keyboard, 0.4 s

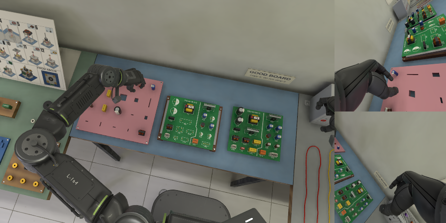R 399 652 206, 0 100 0, -4 0 100, 29, tips 13 10 104, 12 68 105, 6 37 63, -8 34 56, -18 32 50. L -114 926 408, 0 100 -1, -88 0 -48, 9, tips 13 -24 105, 13 -55 106, 5 -36 62, -8 -34 56, -18 -33 50. Base. Camera 1009, 0 95 32, 100 0 0

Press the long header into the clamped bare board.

L> a94 f2 w45 q28 x1
